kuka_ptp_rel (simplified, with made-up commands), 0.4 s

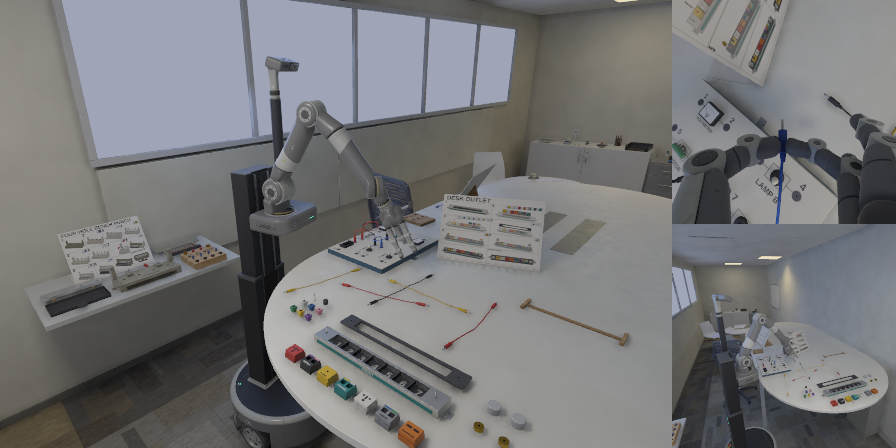R joints -5 23 1 118 51 25 17, 631 141 130, 39 35 -85, 40 -90 -19, 5, tips 0 -16 158, 30 94 176, 0 12 160, -30 95 176. Torso joints 973. Base. Camera 1250 -1362 798, -51 79 -35, 84 54 -2

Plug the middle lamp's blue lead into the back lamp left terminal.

PTP_REL {A1 -10.34, A2 3.26, A3 -9.40, A4 -12.19, A5 -31.79, A6 26.38, A7 10.73}
GRIP(0.0)
